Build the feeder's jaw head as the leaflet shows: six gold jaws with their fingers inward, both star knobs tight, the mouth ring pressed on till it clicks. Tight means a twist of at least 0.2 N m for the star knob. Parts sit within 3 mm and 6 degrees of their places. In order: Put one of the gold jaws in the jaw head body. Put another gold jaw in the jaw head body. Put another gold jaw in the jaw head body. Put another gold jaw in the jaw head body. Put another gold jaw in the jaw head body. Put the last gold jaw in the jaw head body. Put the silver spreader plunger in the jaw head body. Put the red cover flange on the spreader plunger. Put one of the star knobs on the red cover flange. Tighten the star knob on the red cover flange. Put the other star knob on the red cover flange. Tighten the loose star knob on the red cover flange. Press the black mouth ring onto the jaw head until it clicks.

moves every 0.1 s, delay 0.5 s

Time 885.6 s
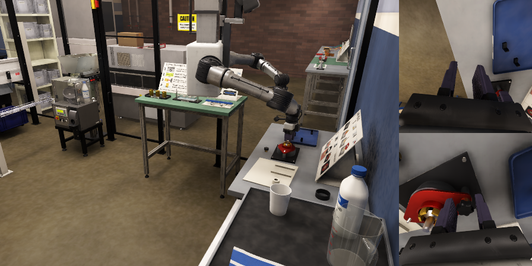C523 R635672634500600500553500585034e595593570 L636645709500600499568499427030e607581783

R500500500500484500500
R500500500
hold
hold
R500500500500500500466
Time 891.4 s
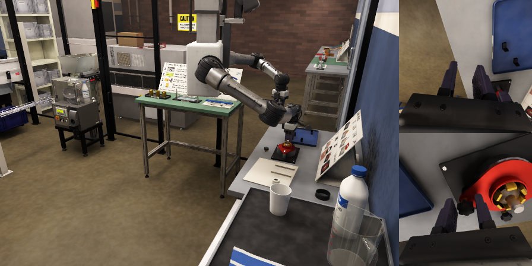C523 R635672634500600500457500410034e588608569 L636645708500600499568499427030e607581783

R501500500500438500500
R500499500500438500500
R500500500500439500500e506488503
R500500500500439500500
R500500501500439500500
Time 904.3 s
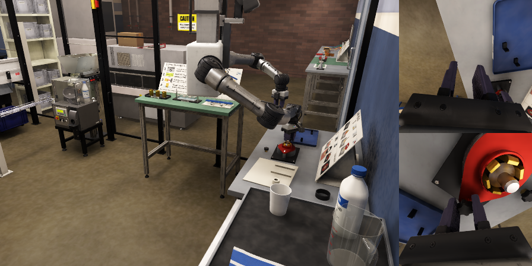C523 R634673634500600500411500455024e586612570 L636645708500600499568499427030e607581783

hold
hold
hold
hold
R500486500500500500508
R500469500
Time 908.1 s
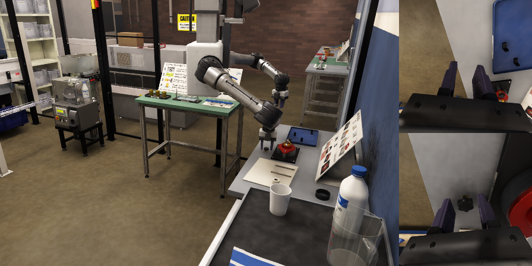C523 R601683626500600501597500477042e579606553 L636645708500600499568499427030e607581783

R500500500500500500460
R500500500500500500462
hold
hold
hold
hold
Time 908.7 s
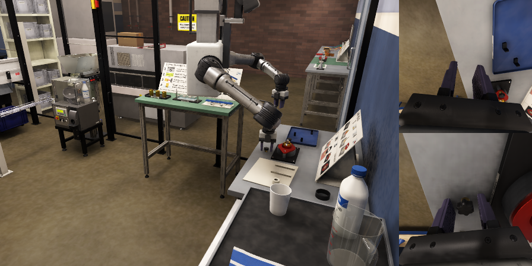C523 R601684626500600501597500477038e579607554 L636645708500600499568499427030e607581783

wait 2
R501488500500498500500
R502475498500493500500
R507468492500477500500e508470491
R511468486499459500500
R514474484499449500500
R514483483500447501500
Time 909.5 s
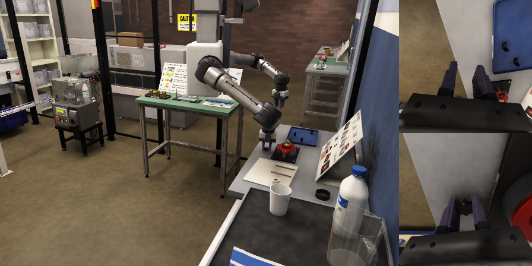C523 R601684626500600501597500477024e579607554 L636645709500600499568499427030e607581783

R514489483500446501500
R514491483500446500500
R515492483500446500500e502478496
R515493483500446500500e502478497
R514493483500446500500e501480497
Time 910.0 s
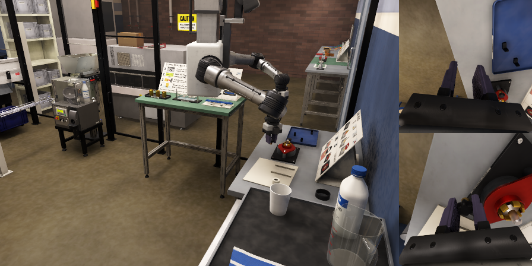C523 R606669621500600500593500538024e582593550 L636645708500600499568499427030e607581783

R514494483500446500500e500483497
R514497482500446500500e499487497
R514501484500448500500e500491499
R510510487500460500500e501498501
R506516493500474500500
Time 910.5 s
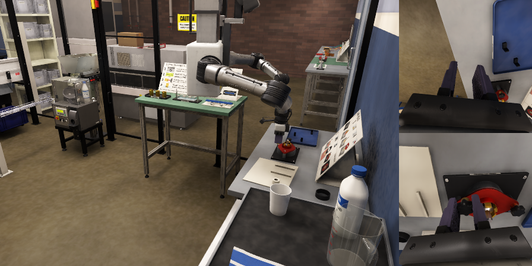C523 R613665612499600500520500598024e583580547 L636645708500600499568499427030e607581783

R502514497500487500500
R501507499
R501502499
R500500499500500500500
R500500500
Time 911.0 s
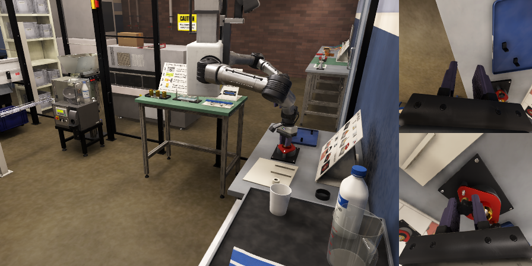C523 R619666604499600500440500580024e583575546 L636645708500600499568499427030e607581783

hold
hold
R500501500
R500503500
R500505500
R500505500
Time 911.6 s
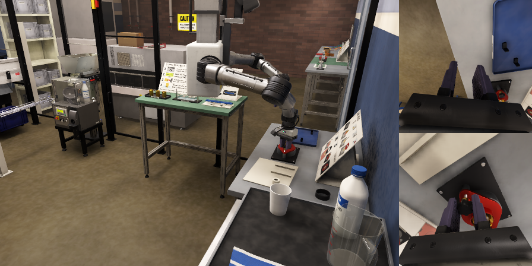C523 R620669603500600500434500575024e583577547 L636645708500600499568499427030e607581783

R500504500
R500504500
hold
R500501500
hold
hold
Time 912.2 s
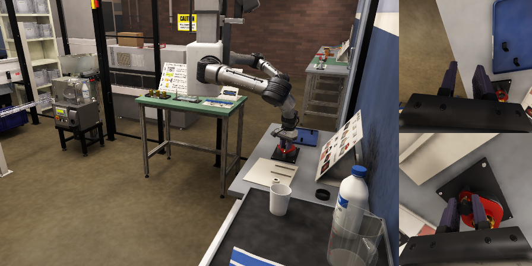C523 R620671603500600500434500575024e584578547 L636645709500600499568499427030e607581783

R500501500500515500500
R500501500500532500500
R500501500500547499500
R500501500500556500500e495508496
R500501500500562500500
R500501500500563500500
R500501500500562500500e495510497
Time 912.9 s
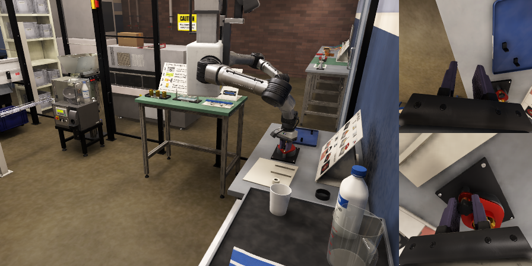C523 R620672603499600500440500580024e584579547 L636645708500600499568499427030e607581783

R500501501500562500500
R500501501500561500500
R500501501500562500500
R500501501500562500500e495510498
R500501501500562500500
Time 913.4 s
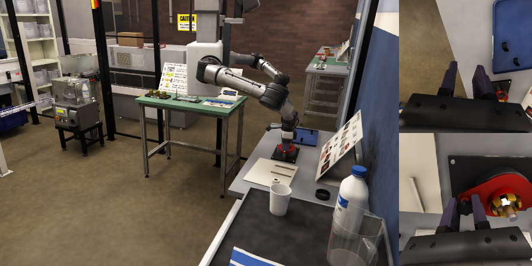C523 R620672603499600500534500594024e581584545 L636645708500600499568499427030e607581783

R501501501500562500500
R501501501500561500500e495511499
R501501501500561500500
R501501500500561500500
R501501500500562500500e494512499
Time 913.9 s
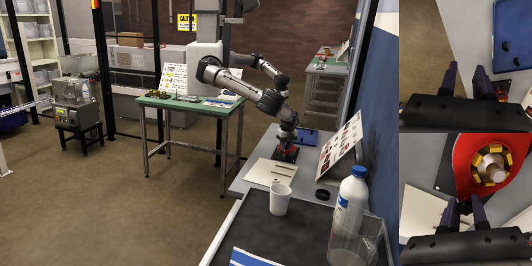C523 R620672603500600500600500510024e578589543 L636645708500600499568499427030e607581783

R501501500500562500500
R501501500500562500500e495511500
R501501500500562500500
R501501500500562500500
R501501500500561500500e494512501
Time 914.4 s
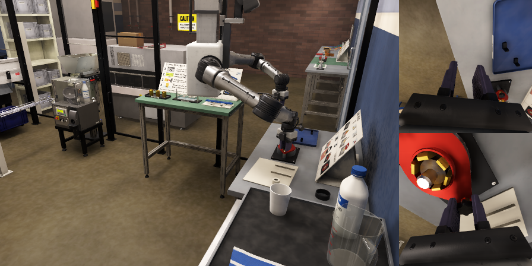C523 R620672603500600500552500415024e574595542 L636645708500600499568499427030e607581783

R501501500500561500500
R501501500500560500500e494511501
R501501500500553500500
R501501500500541500500
R501501500500524500500
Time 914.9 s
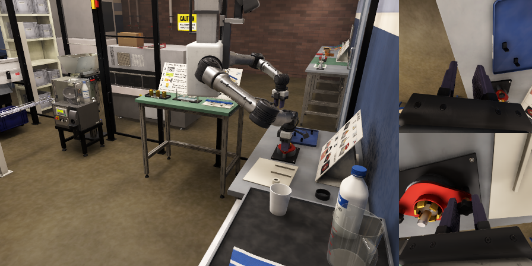C523 R620672603500600500445500416024e571601542 L636645708500600499568499427030e607581783

hold
R500501500500502500500
hold
hold
R500501500500499500510
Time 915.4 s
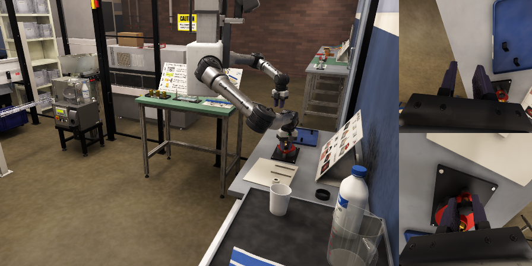C523 R620672603500600500400500498024e568607543 L636645708500600499568499427030e607581783

hold
hold
hold
hold
hold
R501500500500499500500
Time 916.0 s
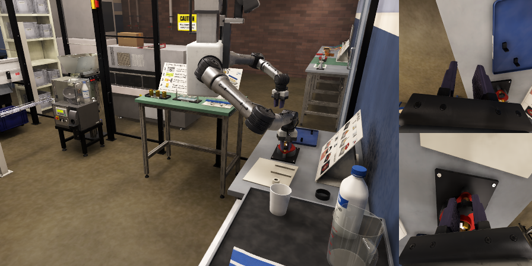C523 R620672603500600500400500506024e568608543 L636645708500600499568499427030e607581783

R501500500500492500500
R500500500500481500500
R500500500500464500500e505490498
R500500500500448500500
R500499500500441500500
R500500500500439500500e507486499
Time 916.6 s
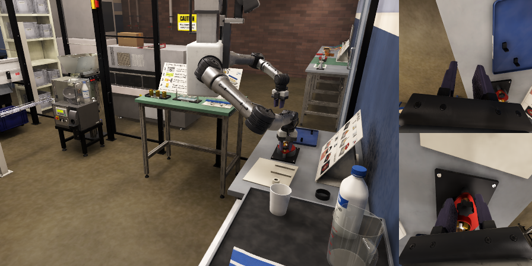C523 R620672603500600500400500505034e568608543 L636645708500600499568499427030e607581783

R500500500500439500500
R500499500500438500500
R500500500500438500500e506488500
R499501500500438501500
R501500500500438501500
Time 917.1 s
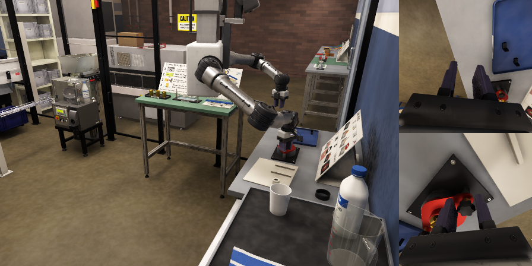C523 R620672603500600500421500439034e570603543 L636645708500600499568499427030e607581783

R500499500500439500500e507487501
R500499500500439500500
R500500500500438500500
R500500500500438500500e507488503
R500500500500439500500
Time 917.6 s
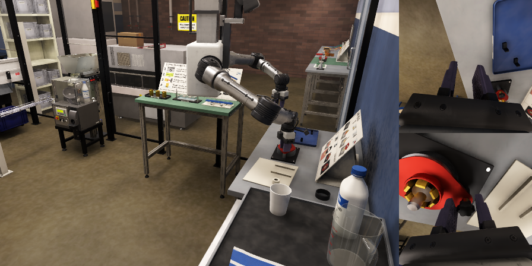C523 R620672603500600500521500402034e574597542 L636645709500600499568499427030e607581783

R501499500500438500500
R500500500500439500500
R500500500500439500500e506489503
R500500500500438500500
R500500500500439500500
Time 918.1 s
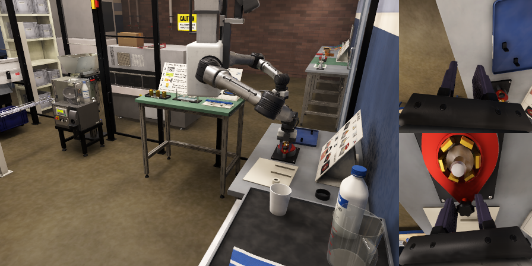C523 R620672603500600500597500476034e577591543 L636645709500600499568499427030e607581783

R499500500500439500500e506489504
R500500500500438500500
R501500500500441500500
R500500500500455500500
R499500500500472500500
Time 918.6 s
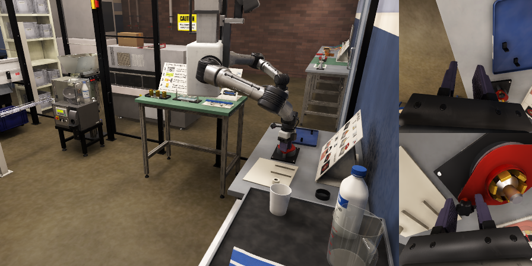C523 R620672603500600500563500577034e580585545 L636645708500600499568499427030e607581783

R500500500500487500500
hold
hold
R500500500500500500500
hold
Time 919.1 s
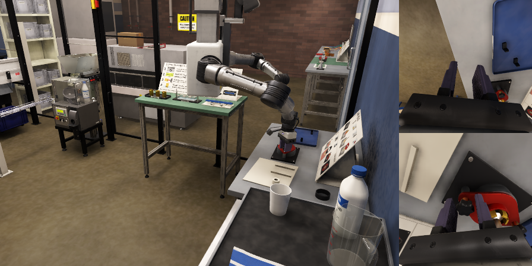C523 R620672603500600500466500594034e583581547 L636645709500600499568499427030e607581783

R500500500500500500466
hold
hold
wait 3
R500500500500501500500
R500500500500508500500
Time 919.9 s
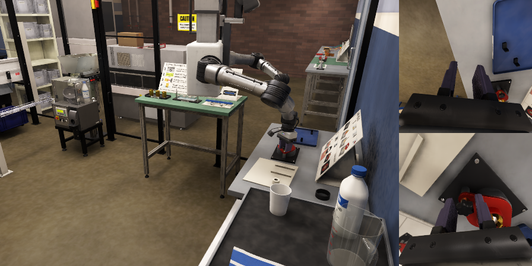C523 R620672603500600500455500589031e583580547 L636645708500600499568499427030e607581783

R500500500500519500500e500501500
R500500500500537500500
R500500500500552500500
R500500500500559500500e495507496
R500500500500561500500
R500500500500561500500
